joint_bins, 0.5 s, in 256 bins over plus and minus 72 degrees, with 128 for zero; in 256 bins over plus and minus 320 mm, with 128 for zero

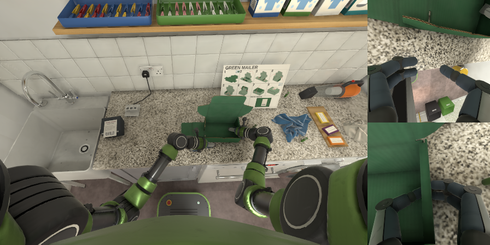R joints 29 4 77 54 -79 37, 565 -348 14, 62 -1 -78, -2 -100 0, 5, tips 0 -11 129, 12 11 130, -12 11 130. L joints -35 -6 104 48 -59 110, 395 -112 94, 17 -33 -93, -2 -94 33, 40, tips 0 29 129, 12 -28 131, -12 -28 131. Torso joints 816. Base. Head 0 60. Camera 95 2 895, 50 0 -86, 0 -100 0

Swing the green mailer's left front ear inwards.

128 128 128 128 128 128 0 128 128 128 128 128 128 128 128 128 142 142 94 165 118 96 82 128 128 128 128 128 128 128 128 128 128 128 128 128 128 128
